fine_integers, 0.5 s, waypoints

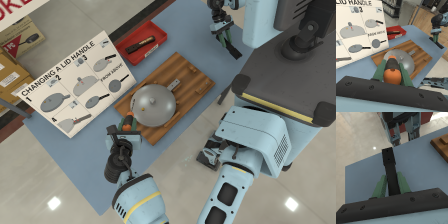R 299 -284 48, -64 23 -73, 34 94 0, 30. L 405 372 207, 47 -70 -53, -83 -56 1, 33. Base. Camera 147 487 952, 20 -29 -94, -83 -56 0
29887,-28396,4802,-4182,-23628,-1662,3003,40518,37173,20696,21296,-11220,11650,3276,0,0,0

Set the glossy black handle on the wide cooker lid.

33378,-17364,9293,-10673,-21923,-4251,1,40514,37188,20729,21284,-11216,11664,46,-15,10,0
